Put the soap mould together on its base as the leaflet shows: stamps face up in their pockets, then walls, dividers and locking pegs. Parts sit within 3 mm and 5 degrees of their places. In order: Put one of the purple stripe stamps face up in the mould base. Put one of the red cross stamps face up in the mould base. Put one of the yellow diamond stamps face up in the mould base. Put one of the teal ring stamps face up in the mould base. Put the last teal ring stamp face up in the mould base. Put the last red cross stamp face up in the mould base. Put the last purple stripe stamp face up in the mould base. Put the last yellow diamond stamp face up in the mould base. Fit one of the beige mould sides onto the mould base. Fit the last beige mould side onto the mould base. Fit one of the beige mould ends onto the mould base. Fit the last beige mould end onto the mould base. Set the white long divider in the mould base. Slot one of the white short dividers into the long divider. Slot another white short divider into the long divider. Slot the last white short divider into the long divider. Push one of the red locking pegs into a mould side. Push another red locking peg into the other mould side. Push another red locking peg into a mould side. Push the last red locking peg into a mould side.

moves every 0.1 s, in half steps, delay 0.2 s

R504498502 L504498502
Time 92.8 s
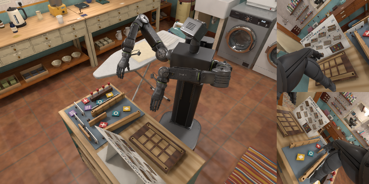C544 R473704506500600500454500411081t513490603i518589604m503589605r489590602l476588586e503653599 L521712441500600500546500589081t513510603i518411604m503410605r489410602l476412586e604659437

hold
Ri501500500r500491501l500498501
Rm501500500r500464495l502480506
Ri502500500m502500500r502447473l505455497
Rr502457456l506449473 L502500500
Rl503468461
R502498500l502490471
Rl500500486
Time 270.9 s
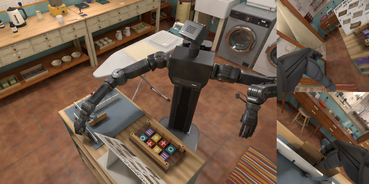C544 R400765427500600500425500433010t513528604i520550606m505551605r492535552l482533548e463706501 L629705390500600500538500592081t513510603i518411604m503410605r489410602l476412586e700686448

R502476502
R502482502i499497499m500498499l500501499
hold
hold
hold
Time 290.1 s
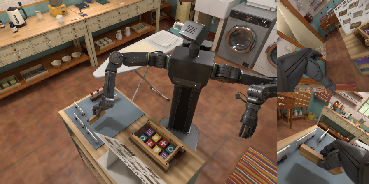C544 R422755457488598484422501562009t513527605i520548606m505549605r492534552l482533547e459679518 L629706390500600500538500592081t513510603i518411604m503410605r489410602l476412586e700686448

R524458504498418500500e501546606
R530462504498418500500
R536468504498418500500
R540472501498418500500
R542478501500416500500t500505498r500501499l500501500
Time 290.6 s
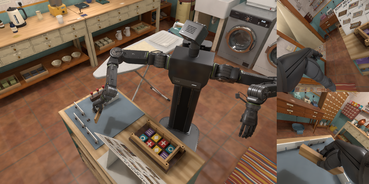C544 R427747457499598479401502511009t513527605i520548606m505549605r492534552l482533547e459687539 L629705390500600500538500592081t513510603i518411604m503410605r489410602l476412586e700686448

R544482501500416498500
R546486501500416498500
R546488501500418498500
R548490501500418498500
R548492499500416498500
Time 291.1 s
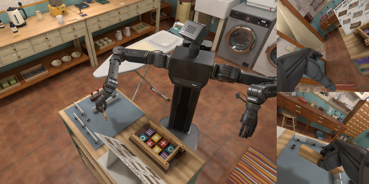C544 R436744457511598483411502455009t512527604i520548606m505550605r492534552l482534547e463692551 L629705390500600500538500592081t513510603i518411604m503410605r489410602l476412586e700686448

R548494499500416498500
R550496499500416498500
R550498499500418496500
R550498497500418496500
R550498495500416496500
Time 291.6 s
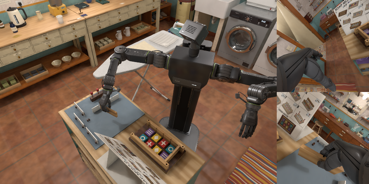C544 R446743457518598493449503414009t512527604i520548606m505550605r492534552l482534547e464693553 L629705390500600500538500592081t513510603i518411604m503410605r489410602l476412586e700686448

R550498495500416498500
R552498493500416498500
R552498493502416498500
R551498491502416498500
R551498491502418498500
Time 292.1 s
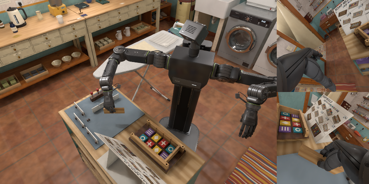C544 R455743456520598505504504400009t512527604i520548606m505550605r492534552l482534547e462690547 L629705390500600500538500592081t513510603i518411604m503410605r489410602l476412586e700686448

R553498488500418500500
R557498486500420500500e489476425
R578498473500436500500e491472428
R604498459500456500500
R624498438
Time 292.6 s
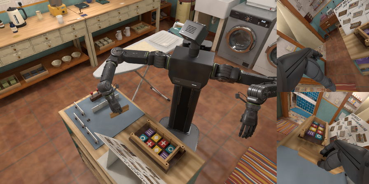C544 R465743454514598516557505418009t512527604i520548606m505550605r492534552l482534547e459686534 L629705390500600500538500592081t513510603i518411604m503410605r489410602l476412586e700686448

R631498423
R627500413
R615504414e511476393
R597510421
R578516435
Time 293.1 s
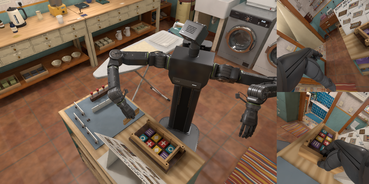C544 R488743439511598518568506427009t512527604i520548606m505550605r492534552l482534547e459681516 L629705390500600500538500592081t513510603i518411604m503410605r489410602l476412586e700686448

R555524454
R534528472
R517522487
R508512495t502504499m500498499
R502504500500500500500
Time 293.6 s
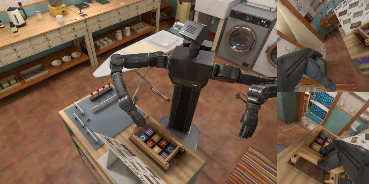C544 R501747428511598518568506427009t512527604i520548606m505550605r492534552l482534547e461681504 L629706390500600500538500592081t513510603i518411604m503410605r489410602l476412586e700686448

hold
hold
hold
hold
hold
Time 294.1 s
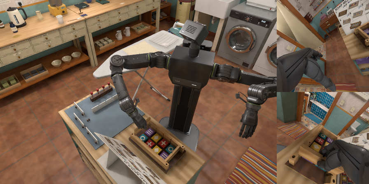C544 R502748428511598518568506427009t513527604i520548606m505549605r492534552l482534547e461681503 L629706390500600500538500592081t513510603i518411604m503410605r489410602l476412586e700686448

hold
R500502504496502494500
R500504504491504491500
R498506504
R498506504
R500508504
R500514502
hold
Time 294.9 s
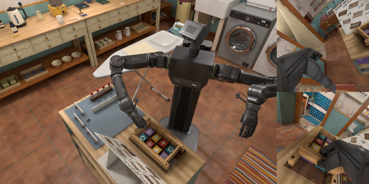C544 R502749428516598514567500426009t513527604i520548606m505549605r492534552l482534547e460683505 L629705390500600500538500592081t513510603i518411604m503410605r489410602l476412586e700686448

R500510502
Rt500504499
hold
hold
hold
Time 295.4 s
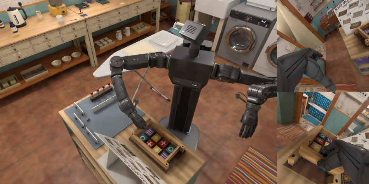C544 R502752428516598514567500426009t512527604i520548606m505549605r492534552l482534547e460684505 L629706390500600500538500592081t513510603i518411604m503410605r489410602l476412586e700686448

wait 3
R500516502
R500534502
R500548502e503518486
R500552502e505518482
R500546502
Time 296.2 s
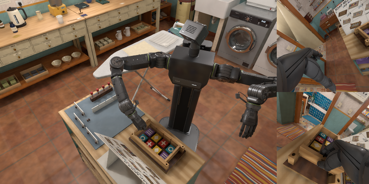C544 R502756428516598514567500426009t512527604i520548606m505549605r492534552l482534547e460686504 L629705390500600500538500592081t513510603i518411604m503410605r489410602l476412586e700686448

R500536502
R500522502
hold
hold
hold
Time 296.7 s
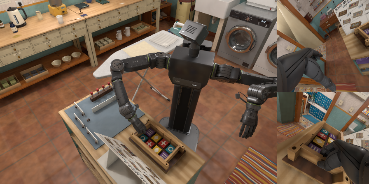C544 R502763428516598514567500426009t512527604i520548606m505549605r492534552l482534547e461688502 L629705390500600500538500592081t513510603i518411604m503410605r489410602l476412586e700686448

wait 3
Rt500502500i500498500m500499500
Rt500501500i500499500m500499500
Rt500499500i500501500m500501500
Rt500498500i500502500m500502500
R500498502t500498500i500503500m500503500
Rt500497500i500503500m500503500
Rt500498500i500506500m500504500r500500501l500500501
Rt501499500r500500502l500499502
Ri500503499r500499502
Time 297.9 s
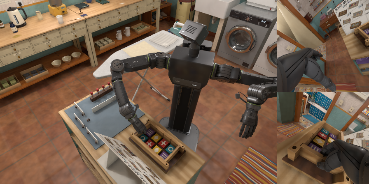C544 R502763428516598514567500426016t512524604i520551606m505553605r492534552l482534547e461688502 L629706390500600500538500592081t513510603i518411604m503410605r489410602l476412586e700686448

Rr500500502l500499502
hold
Rr500500502
R500480504
R498444504
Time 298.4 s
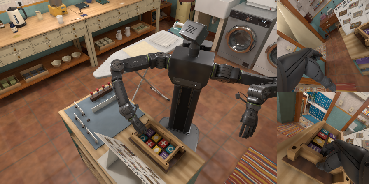C544 R502763428516598514567500426020t513523604i520555605m505555605r492534555l482533550e461688502 L629706390500600500538500592081t513510603i518411604m503410605r489410602l476412586e700686448

R481424521498500502500t500502500
R453428549496500502500t501510497i499496499m500496498r499500499l500500499
R425448577496500504500t500502500i500499500m500498500r499500500l501500500e483488603
R406470594494502504500t500507498i499497499m500497499r500500499e486502619
R398484601494502506500t501516494i499493498m500493497r500500498l500501498e494508621
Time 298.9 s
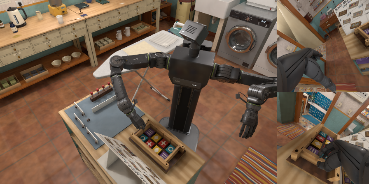C544 R496751433514598512567500425012t513529603i520553604m505553604r491534555l482533549e459685513 L629706390500600500538500592081t513510603i518411604m503410605r489410602l476412586e700686448

R397494603494502506500t499500500i500501500m500500501r501500500l500500501
R397498603496500506500t501506498i500497499m500497499r500500499l500500499
R397500603496500506500t499488504i501504502m500504502r500500501l500500501
R395500603496500506500
R395500605497502508500m500504502l500500501
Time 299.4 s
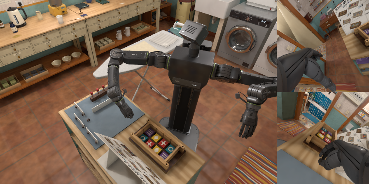C544 R474749455510599507566499425007t513532603i520552605m505550604r492534555l482533549e459688537 L629705390500600500538500592081t513510603i518411604m503410605r489410602l476412586e700686448

R393500605497502508500
R395502605497500508500
R395502605496500506500
R395502605496500506500
R397504603496502506500
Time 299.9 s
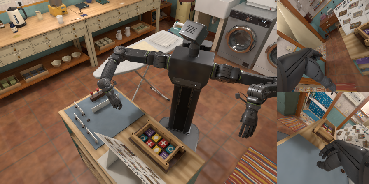C544 R455750473506600504565499424015t512526605i520553605m505553605r492534555l482533550e464693554 L629705390500600500538500592081t513510603i518411604m503410605r489410602l476412586e700686448

R402508599497502508500
R412514588497502508500
R425520577496500506500
R442528560496500506500
R463532541
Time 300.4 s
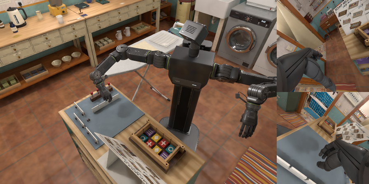C544 R436751492502600501564499423015t512526605i520553605m505553605r492534555l482533550e467694560 L629705390500600500538500592081t513510603i518411604m503410605r489410602l476412586e700686448

R480528523
R491518511
hold
hold
R502500502
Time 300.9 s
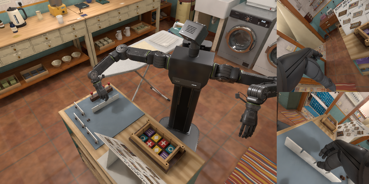C544 R431756497500600500564500423015t512526605i520553605m505553605r492534555l482533550e467694560 L629705390500600500538500592081t513510603i518411604m503410605r489410602l476412586e700686447

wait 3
R502522502
R502546500
R502560500
R502558500
R502548502
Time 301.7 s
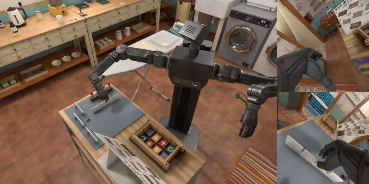C544 R431761497500600500564500423015t512526605i520553605m505553605r492534555l482533550e466694558 L629705390500600500538500592081t513510603i518411604m503410605r489410602l476412586e700686447

R502536502
R502522502
R502510502
hold
Rt500503500i500497500m500497500
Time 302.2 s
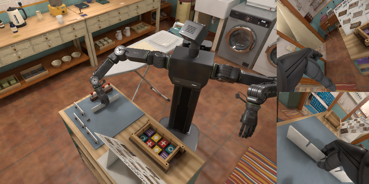C544 R431769496500600500564500423015t512526605i520553605m505553605r492534554l482533550e465694555 L629705390500600500538500592081t513510603i518411604m503410605r489410602l476412586e700686447

Rt500506500i500495500m500495500
Ri500495500m500494500
Rt500505500i500494500m500494500
Rt500505500i500494500m500494500
Rt500500499i500494500m500495500
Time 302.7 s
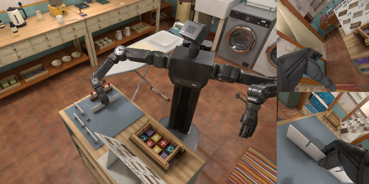C544 R431769496500600500564500423005t512531605i520549606m505548606r492534554l482533550e465694555 L629706390500600500538500592081t513510603i518411604m503410605r489410602l476412586e700686447

Rt500504498i499499499m500498498
Rt501509497i498497498m500497497r500500499l500500498
Ri499498498r500500498l501500498
Rr500500498
Rr500500498l501500498
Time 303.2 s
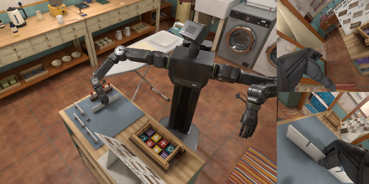C544 R431769496500600500564500423001t512532604i520545605m505545605r492534553l482533549e465694555 L629706390500600500538500592081t513510603i518411604m503410605r489410602l476412586e700686447

Ri499497499r500500498
Rr500500498l500500498
R502496502
R502492502
R502486502t501507498m499496499r500501499l500501498
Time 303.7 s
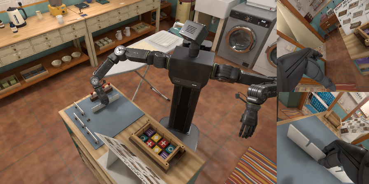C544 R431769497500600500564500423000t513533604i520546605m506546605r492534550l482533546e465694555 L629705390500600500538500592081t513510603i518411604m503410605r489410602l476412586e700686447

R502478500
R502474500
R500476502m500496498r499501499l500501499
R500480502
R500486502
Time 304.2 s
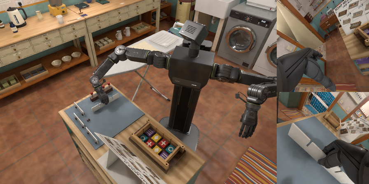C544 R431766496500600500564500423000t513533604i520546605m505545606r492535549l482534544e466694557 L629705390500600500538500592081t513510603i518411604m503410605r489410602l476412586e700686447

hold
hold
hold
hold
hold
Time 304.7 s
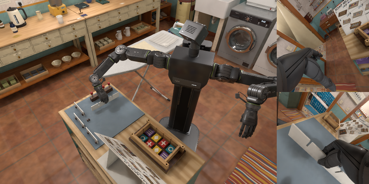C544 R431764497500600500564500423000t513533604i520546605m505545605r491535548l482535544e466694557 L629705390500600500538500592081t513510603i518411604m503410605r489410602l476412586e700686447

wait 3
R506464500
R512430497
R535404490
R563400482e523488545
R594420470
R615446458t500507498
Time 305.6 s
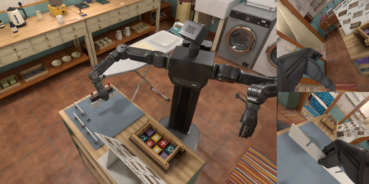C544 R435752495500600500564500423000t513533604i520546605m505545605r491535548l482535544e469693562 L629705390500600500538500592081t513510603i518411604m503410605r489410602l476412586e700686447

R629470445
R632486435
R629496425500500498500
R623498414
R616500406500502498500
